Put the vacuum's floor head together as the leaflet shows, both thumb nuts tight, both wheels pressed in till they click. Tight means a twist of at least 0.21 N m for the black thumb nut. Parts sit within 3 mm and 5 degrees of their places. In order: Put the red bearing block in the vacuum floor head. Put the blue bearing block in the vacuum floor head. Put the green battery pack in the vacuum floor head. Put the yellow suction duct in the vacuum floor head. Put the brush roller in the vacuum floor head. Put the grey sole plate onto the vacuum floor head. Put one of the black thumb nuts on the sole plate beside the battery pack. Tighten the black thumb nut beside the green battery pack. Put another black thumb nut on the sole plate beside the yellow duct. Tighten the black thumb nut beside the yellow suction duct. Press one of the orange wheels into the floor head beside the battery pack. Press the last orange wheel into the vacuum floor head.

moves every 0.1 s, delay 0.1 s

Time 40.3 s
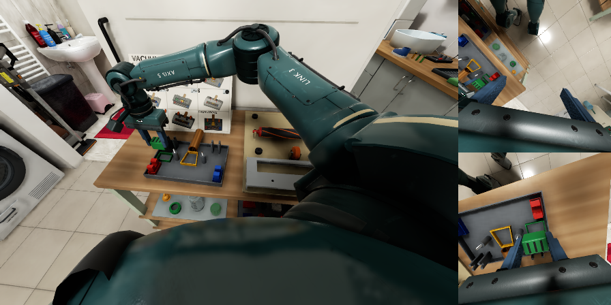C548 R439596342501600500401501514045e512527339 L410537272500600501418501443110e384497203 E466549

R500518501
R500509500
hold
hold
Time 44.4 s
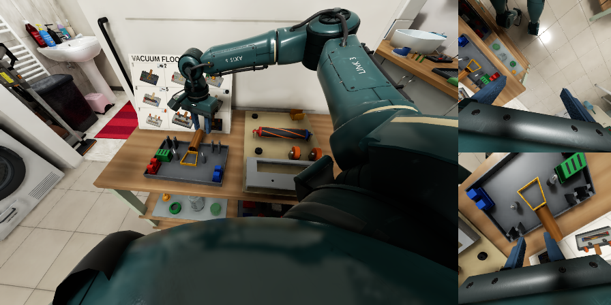C548 R479592359499600500411499546037e551522344 L410537272500600501418501443110e384497203 E466549

R560500525500515500500
R560500525500515500496
R560500525500515499500
R560500525500515499497
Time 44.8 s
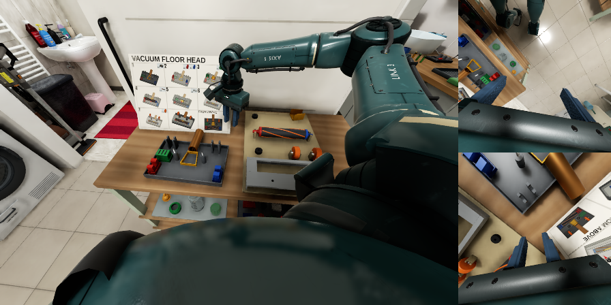C548 R504592370499600500423499564030e572524340 L410537272500600501418501443110e384497203 E466549

R560500525500515499500
R560501525500515500500e529506483
R560502525500515500500
R559503524500514500500
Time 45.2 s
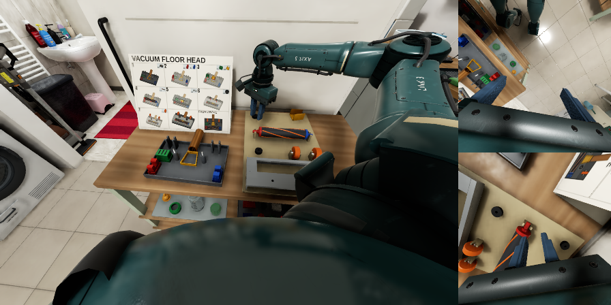C548 R529592380500600500439500579027e586528333 L410537272500600501418501443110e384497202 E466549

R560505524500514499500
R560507525500515499497
R560508525500515499500
R559508524501515499500
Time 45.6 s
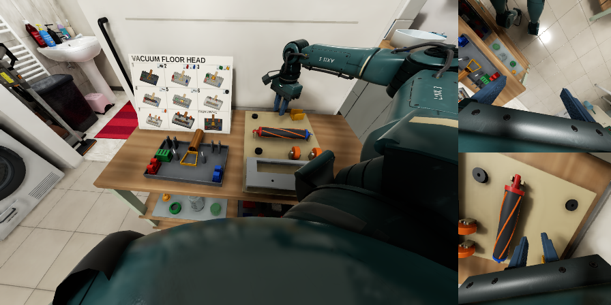C548 R554594391499600499457500590024e594532328 L410537272500600501418501443110e384497203 E466549

R553506522501513500500
R545505519500511500500
R531504514500507499500
R519503508501505499500
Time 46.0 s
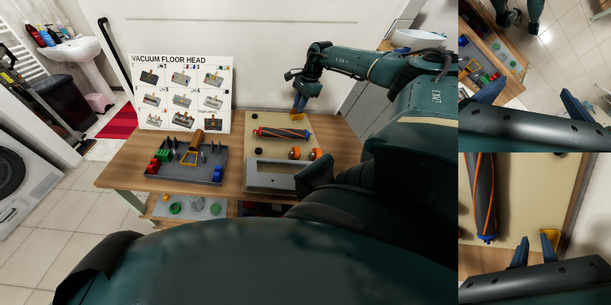C548 R576597400499600499475500597024e594534328 L410537272500600501418501443110e384497203 E466549

R508501504
hold
hold
hold
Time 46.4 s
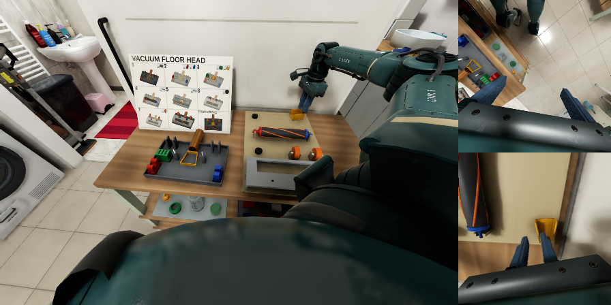C548 R581597402500600500479500598024e593534328 L410537272500600501418501443110e384497203 E466549

R500500500
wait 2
R500504501
R500508502
R500514503
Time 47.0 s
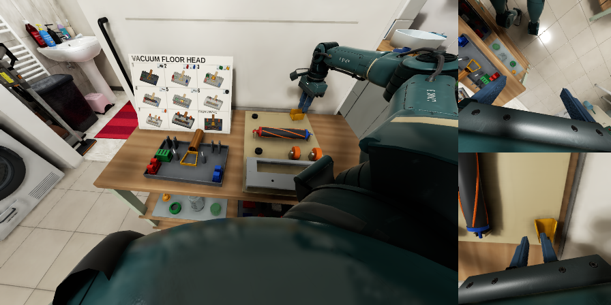C548 R581598402500600500479500598024e593534328 L410537272500600501418501443110e384497203 E466549

R500519504e492499506
R500521503e493501506
R500518502500499500500
R500515500
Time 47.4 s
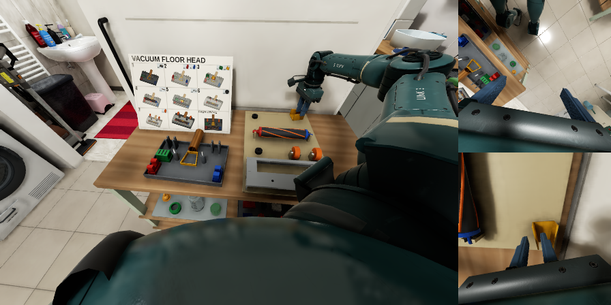C548 R581605404500600500479500598024e590534331 L410537272500600501418501443110e384497202 E466549

R500510500
R501505500
hold
hold
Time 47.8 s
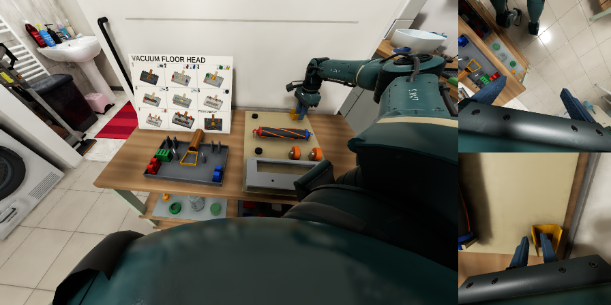C548 R581609404500600500479500598024e589535331 L410537272500600501418501443110e384497203 E466549

R499500500500500500476
hold
hold
hold
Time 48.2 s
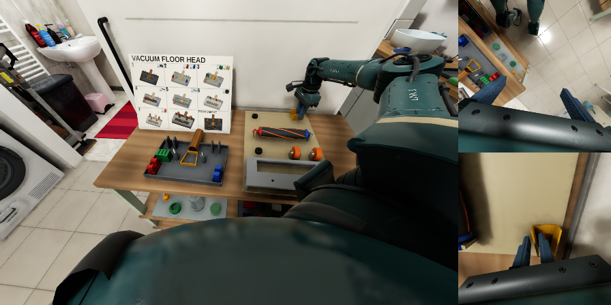C548 R581609404500600500479500598013e589535331 L410537272500600501418501443110e384497203 E466549

hold
hold
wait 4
R500494500
R500486500
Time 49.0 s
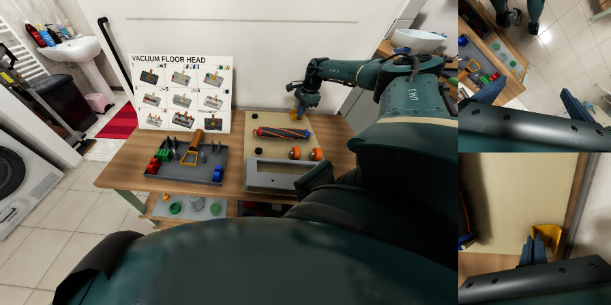C548 R581609404500600500479500598002e589535331 L410537272500600501418501443110e384497203 E466549

R500474500
R500466499
R495463497500498500500
R486467492500495500500
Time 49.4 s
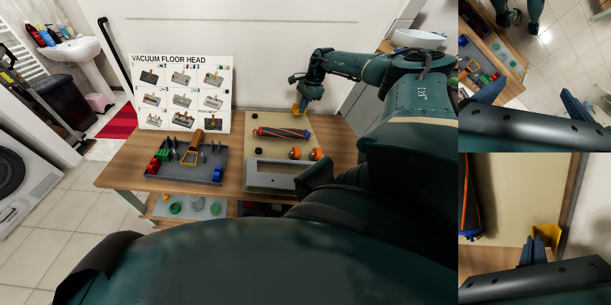C548 R581600404500600500478500598002e591533330 L410537272500600501418501443110e384497203 E466549

R470479483500490500500
R455491475500485500500
R447498471499481500500
R444500470499480500500
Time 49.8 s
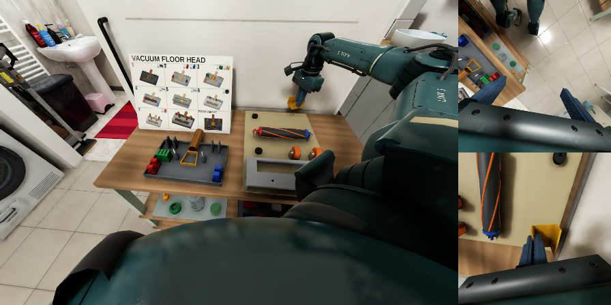C548 R567590396500600501462499593002e596533326 L410537272500600501418501443110e384497203 E466549

R443501469499480500500e497495502
R442501468500480501500e493494506
R442500469500480501500e490493508
R443501469499480500500e484491512
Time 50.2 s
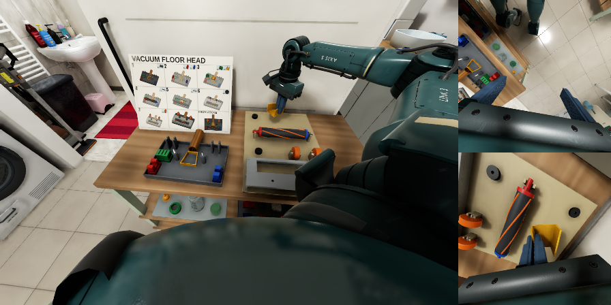C548 R546591384500600500440500580002e595532327 L410537272500600501418501443110e384497203 E466549

R443500469499480500500
R443500469500480500500
R443500468500480501500
R443500468500480501500e468488517
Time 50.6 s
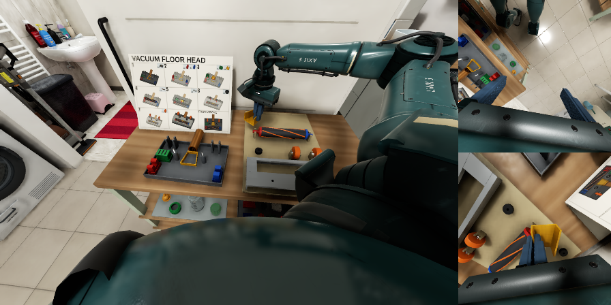C548 R520591370501600500418500557002e583527334 L410537272500600501418501443110e384497203 E466549

R443500469499480501500e463486517
R443500469499480500500
R444501469500481500500
R444500469500481500500
